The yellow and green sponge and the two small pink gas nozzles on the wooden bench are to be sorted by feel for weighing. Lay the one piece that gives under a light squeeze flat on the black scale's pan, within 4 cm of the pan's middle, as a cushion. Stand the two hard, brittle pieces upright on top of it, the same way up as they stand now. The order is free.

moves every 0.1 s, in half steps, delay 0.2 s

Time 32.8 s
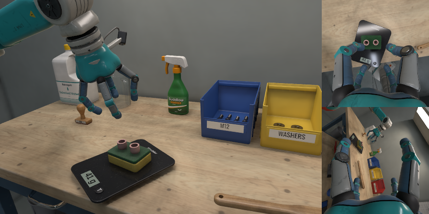C521 R524517244460507592584462539127t500427623i572500623m500572623r428500623e521555143 L473540364521594526596475514066t500540623i540500623m500461623r460500623e397507378

hold
L500498500500498500500
hold
hold
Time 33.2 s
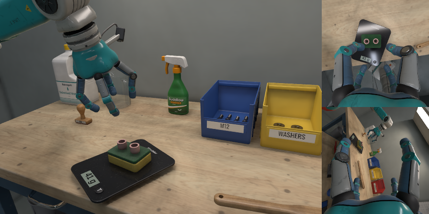C521 R524516244460507592584462539127t500427623i572500623m500572623r428500623e521555143 L472539364521594526596475514066t500540623i540500623m500461623r460500623e396504378

hold
hold
hold
hold
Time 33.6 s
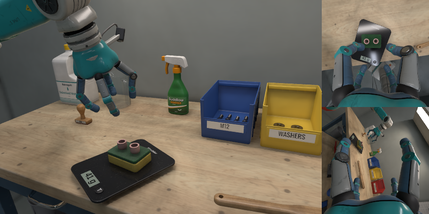C521 R524516244460507592584462539127t500427623i572500623m500572623r428500623e521555143 L472539364520594526596475515066t500540623i540500623m500461623r460500623e396503378

hold
hold
hold
hold
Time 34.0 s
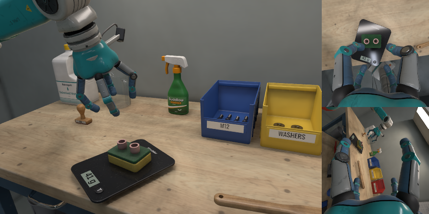C521 R524516244460507592584462539127t500427623i572500623m500572623r428500623e521555143 L472539364520594526596475515066t500540623i540500623m500461623r460500623e396503378

done
